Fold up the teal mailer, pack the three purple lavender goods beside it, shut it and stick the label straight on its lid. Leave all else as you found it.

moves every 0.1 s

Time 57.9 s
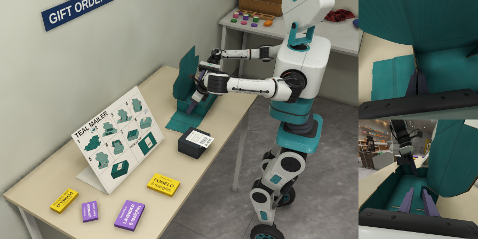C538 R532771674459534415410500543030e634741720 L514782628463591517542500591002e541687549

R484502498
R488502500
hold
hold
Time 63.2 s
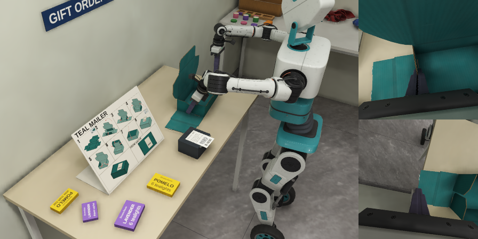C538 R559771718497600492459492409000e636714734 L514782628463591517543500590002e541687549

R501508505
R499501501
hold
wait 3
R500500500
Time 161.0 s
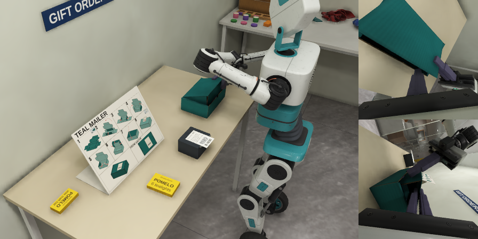C538 R551756666438506422472405516006e666735717 L563761656492590543479456587000e529672569

R503505499 L497501501
hold
R502503498
hold
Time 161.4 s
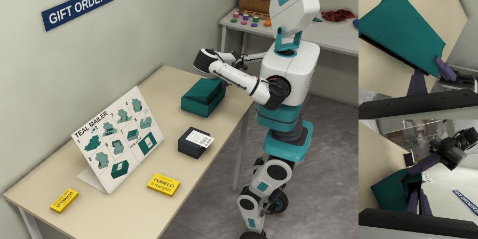C538 R551756667438505422473405516006e666738715 L563761656492590543479456587000e529672570

hold
L499485495499499498500
L505465486497499493500
L498460486495499490500
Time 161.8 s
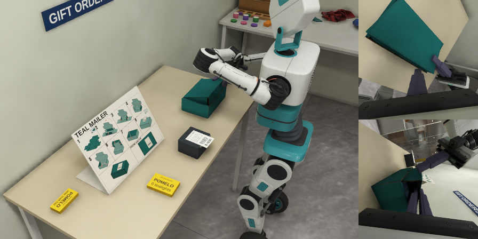C538 R551757666438505421472405515006e666738715 L564752652498592540475461589000e528670565

R500500499499500501516 L485472491492500487500
R500500500 L473490499492501487500
L467508503494500488500
R500499500499500500500 L475516502496500492500
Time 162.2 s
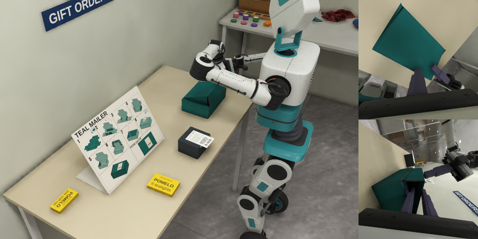C538 R551757666438505421472405515023e666738715 L553750652515594531469475592000e524676559

R499497500498500498500 L488514500
R501495503497500497500e501501498 L497510500
R505495508498500497500e504501498
R511497516499500498500e509499498
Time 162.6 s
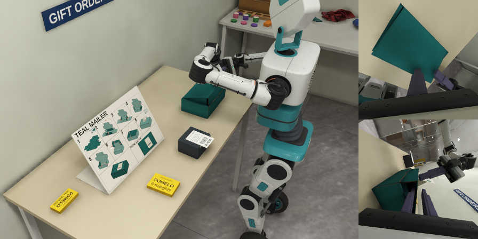C538 R552755667439505421469407518023e667738714 L552753652516594530470476592000e523679559

R517498525499500499507e514499497
R523496533499500499500e517500495
R528495538499500498528e518501494
R529493541497500495500e515495498 L499505496
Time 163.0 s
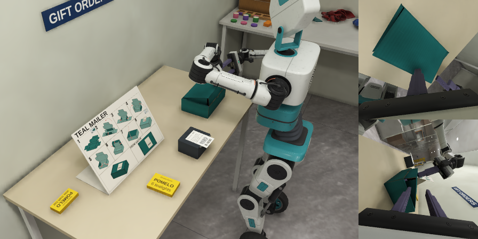C538 R562753681438506421467408519050e674737713 L552753652516594530470476592000e523679559

R528490542495499492510 L497511492
R524486541494499489500 L496517490
R519483538493500487500 L498520490
R512486527495500490500 L498520492
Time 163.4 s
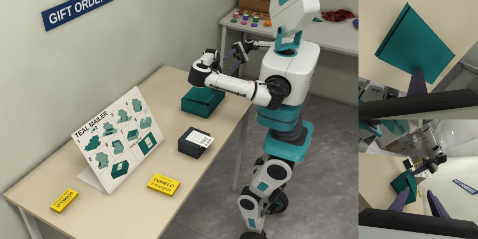C538 R573747700440509421452417528060e678729716 L551760648516594530470476592000e522682556

R505494511 L499519495e499505499
L499514497
L500506499
hold
hold
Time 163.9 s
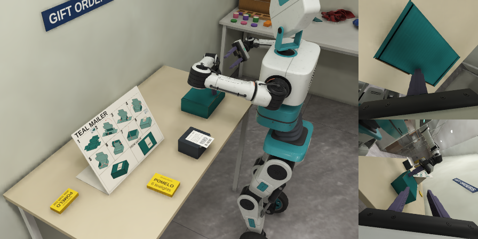C538 R574746701440509420450418528060e678728717 L550764647516594530470475592000e522683556

hold
hold
R499501501
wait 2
L500502499
